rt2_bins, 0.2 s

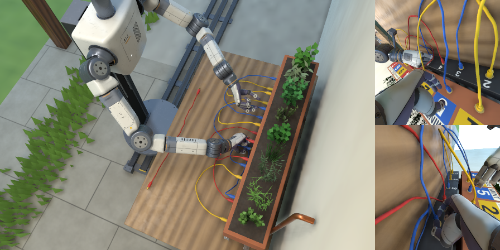R 723 -198 32, 76 -4 -65, 6 100 0, 1, tips 17 35 108, 18 58 110, 7 45 63, -10 43 55, -22 42 50. L 707 -18 168, 99 4 -16, 6 83 55, 27, tips 15 -26 124, 24 -68 125, 6 -68 125, -10 -40 66, -21 -39 59. Base. Camera 746 -736 1422, -23 37 -90, 94 32 -10

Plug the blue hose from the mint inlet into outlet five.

0 131 128 128 128 128 128 255 128 128 128 128 128 128 128 128 128 128 128 128 128 128 128 128 128 128 128 128 128 184 128 128 128 128 128 128 128 128 128 128 128 128 128 128 128 128 128 128
